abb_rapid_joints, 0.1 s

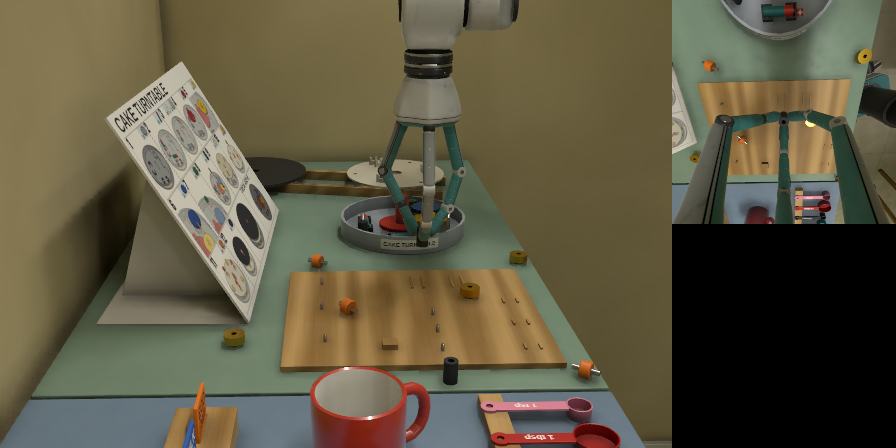R joints 100 69 -114 132 82 -76 -64, 436 -293 91, 0 0 -100, -60 80 0, 11, tips 0 -12 199, 10 6 199, -11 6 199. Torso joints 410. Base. Camera 910 558 459, -36 -87 -35, -92 38 -1
MoveAbsJ [100.2,69.3,-114.4,131.9,81.7,-76.0,-63.7], vmax, fine, tool0;
g_MoveTo 11.0;
Set_thumb [0.0,-12.1,199.0];
Set_index [9.5,6.0,199.4];
Set_middle [-10.7,6.2,199.3];
Set_torso [409.8];
Set_base [0.0,0.0,0.0];

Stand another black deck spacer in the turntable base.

MoveAbsJ [100.6,80.9,-114.8,136.6,80.0,-78.7,-70.2], vmax, fine, tool0;
g_MoveTo 0.0;
Set_thumb [0.0,-5.5,196.8];
Set_index [1.2,1.0,195.9];
Set_middle [-3.1,2.1,196.6];
Set_base [0.0,-0.1,0.0];
